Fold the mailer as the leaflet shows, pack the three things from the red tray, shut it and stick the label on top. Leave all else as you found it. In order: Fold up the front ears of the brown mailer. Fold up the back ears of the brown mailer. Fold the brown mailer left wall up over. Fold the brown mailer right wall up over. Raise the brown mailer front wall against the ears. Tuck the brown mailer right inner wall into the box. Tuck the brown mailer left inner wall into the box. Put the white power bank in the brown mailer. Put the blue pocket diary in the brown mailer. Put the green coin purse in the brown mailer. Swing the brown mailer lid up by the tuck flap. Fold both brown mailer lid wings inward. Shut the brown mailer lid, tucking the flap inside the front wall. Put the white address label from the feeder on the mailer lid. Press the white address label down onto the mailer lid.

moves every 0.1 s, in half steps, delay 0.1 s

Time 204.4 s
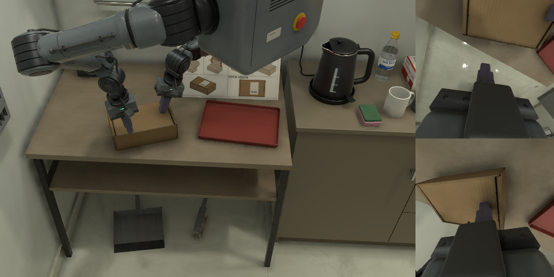C543 R463778590469595489589532531000e561706607 L440763547515599505593484532000e402651490

L500502500
hold
hold
R516470506
R529436511e525502506
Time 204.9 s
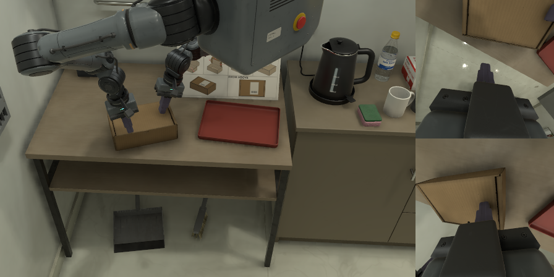C543 R463777590470595489589532531000e561706607 L440764547515599505593484532000e402651490

R534422513e522502505
R529428511
R519456507500500500500
hold
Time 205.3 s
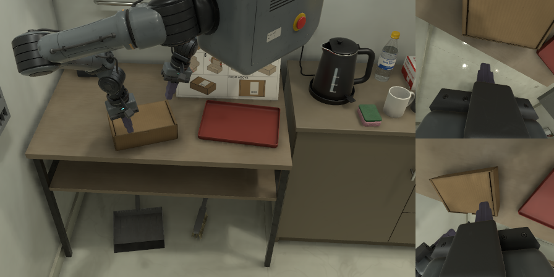C543 R469762592469594489589533531000e566707607 L440764547515599505593484532000e402652490

hold
hold
R498498501
hold
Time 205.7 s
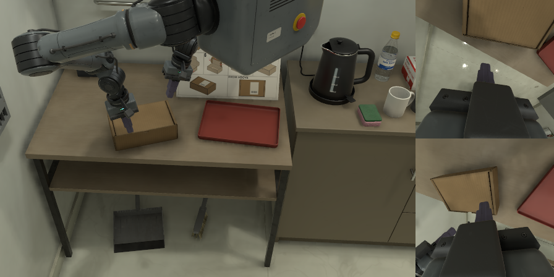C543 R470761592469595489589533531000e566707607 L440764547515599505593484532000e402651490

R500500500 B500500497
B501499487
B502499473
B503498459
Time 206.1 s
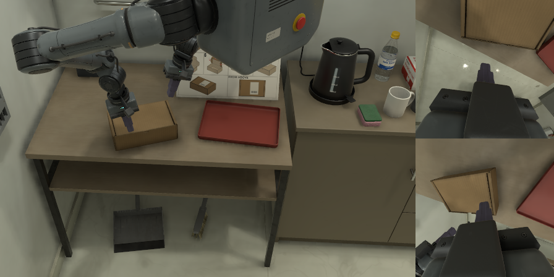C543 R472761594469594490590533528000e567707607 L441764550515599504594484530000e402651492

B503497448
B504496439
B504496433
B505497429
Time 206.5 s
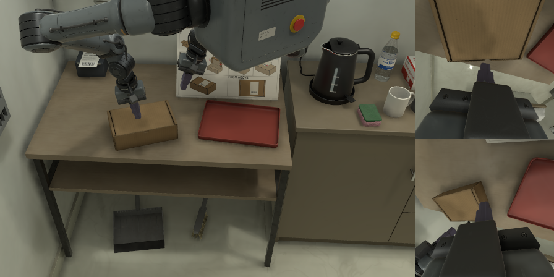C543 R484761607468595495594533513000e579707603 L446764568516599502598484514000e398651515

B505497429
B505497432
B504497437
B503497445
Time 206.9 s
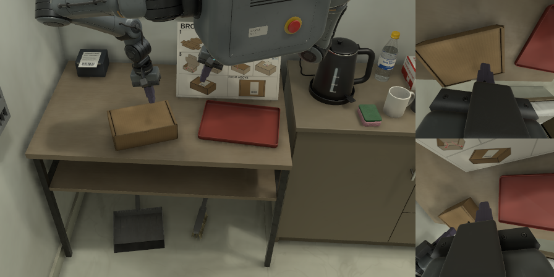C543 R502761619467594502594533492000e594707595 L457764590516599498598484492000e399651548

B503497456
B503498468
B501500481
hold
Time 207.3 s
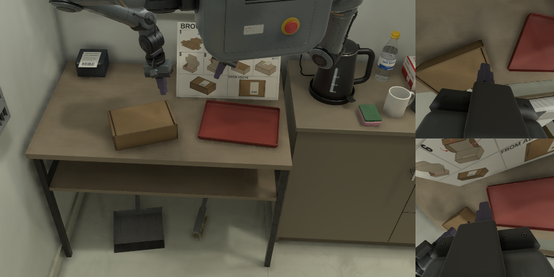C543 R514761624468595507592533480000e603707587 L466764601516599496597484480000e403652569

hold
hold
hold
hold
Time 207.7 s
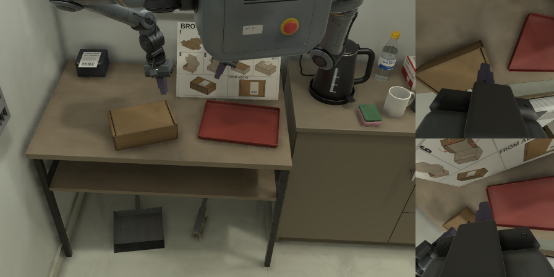C543 R514761624468595507592533480000e604707586 L465764600516599496597484480000e403652571

hold
L456500518512516516528
L413502540523532531500
L398500547526536537500
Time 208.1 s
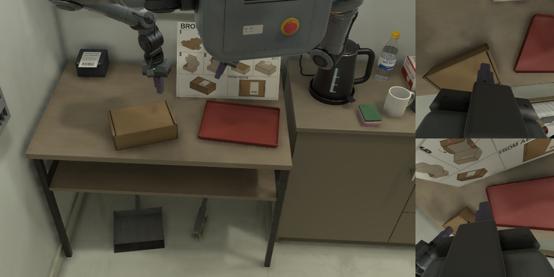C543 R514761624468595507592533480000e604707587 L459764604507600502595494471000e403651570

L399500544527536538500e488482488
L400498546528536538500e487482482
L401498548528536538500e481488469
L403498547528536538500e480498456
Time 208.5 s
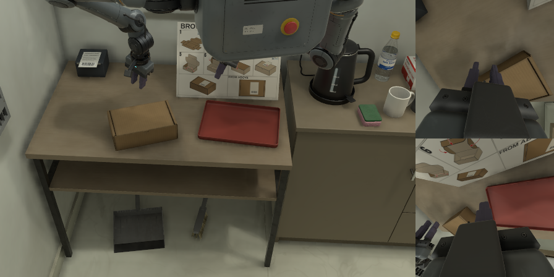C543 R514761624468594507592533480000e604707587 L437763614483596524581528448028e400647567

L405498546528536538500e479506444
L405496546528536538500e480512439
L405494546528536538500e486516447
L405494546528536538500e493522457
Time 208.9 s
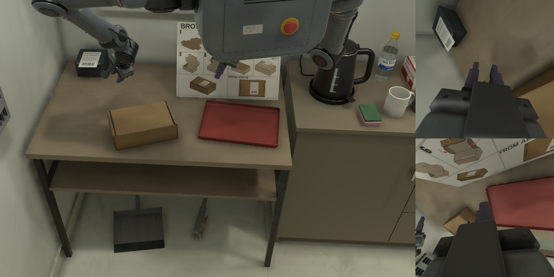C543 R514761624468595507592533480000e604707586 L415763625467581549552559438028e396648556

L407492547528536538500e500534462
L408494549528536538500e508538483
L413498549528536536500e514546498
L432514553523528527500
